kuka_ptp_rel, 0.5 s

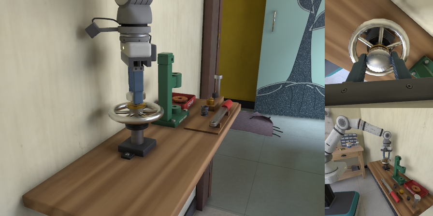R joints 0 39 73 1 68 117, 700 0 137, 0 1 -100, 89 -46 0, 43. Torso joints 426. Camera 214 382 314, 68 -66 -32, -69 -72 0

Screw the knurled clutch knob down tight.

PTP_REL {A1 -0.01, A2 0.01, A3 -0.01, A4 -0.02, A5 -0.01, A6 0.66}
GRIP(57.8)
